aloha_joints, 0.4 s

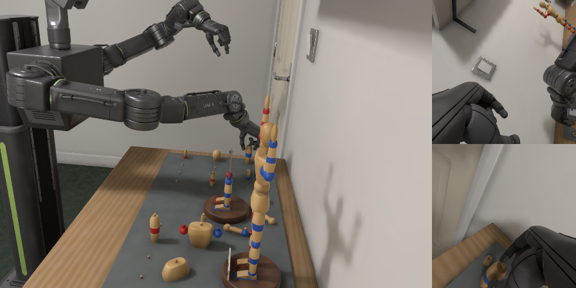R joints 84 3 -88 54 68 -53 44, 668 76 72, -5 17 -99, 96 27 0, 16, tips 13 19 105, 12 58 106, 5 36 62, -8 34 55, -18 33 50. L joints 116 56 -82 109 83 -63 17, 542 168 371, 42 1 -91, -72 61 -33, 17, tips 13 -19 104, 12 -60 105, 6 -37 62, -8 -33 55, -18 -33 50. Torso joints 586. Base. Camera 672 -1070 538, -10 92 -38, 99 13 6
[2.029, 0.976, -1.424, 1.902, 1.448, -1.106, 0.302, 0.21, 0.013, -0.019, 0.104, 0.012, -0.060, 0.105, 0.006, -0.037, 0.062, -0.008, -0.033, 0.055, -0.018, -0.033, 0.050, 1.471, 0.060, -1.543, 0.946, 1.180, -0.920, 0.772, 0.20, 0.013, 0.019, 0.105, 0.012, 0.058, 0.106, 0.005, 0.036, 0.062, -0.008, 0.034, 0.055, -0.018, 0.033, 0.050, 0.586, 0.000, 0.000, 0.000]

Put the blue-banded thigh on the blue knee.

[2.029, 0.976, -1.424, 1.902, 1.448, -1.106, 0.302, 0.21, 0.013, -0.020, 0.104, 0.012, -0.060, 0.105, 0.006, -0.037, 0.062, -0.008, -0.033, 0.055, -0.018, -0.033, 0.049, 1.470, 0.059, -1.543, 0.945, 1.179, -0.919, 0.772, 0.00, 0.013, 0.027, 0.105, 0.013, 0.049, 0.106, 0.005, 0.036, 0.062, -0.009, 0.034, 0.055, -0.018, 0.033, 0.050, 0.586, 0.000, 0.000, 0.000]
